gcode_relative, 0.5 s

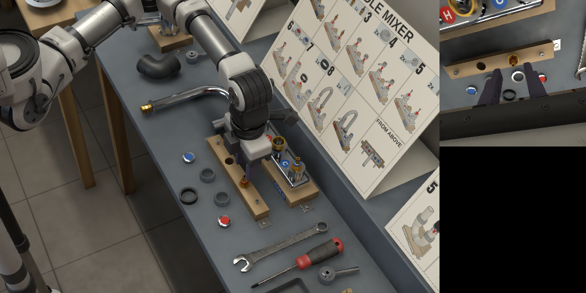R 615 -215 88, 0 1 -100, 0 -100 -1, 36. Base. Camera 214 -896 1108, 29 57 -77, 90 -45 0

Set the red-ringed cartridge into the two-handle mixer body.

G91 G1 X0.3 Y-1.0 Z-37.1 A-0.4 B0.2 C0.6 S35.5
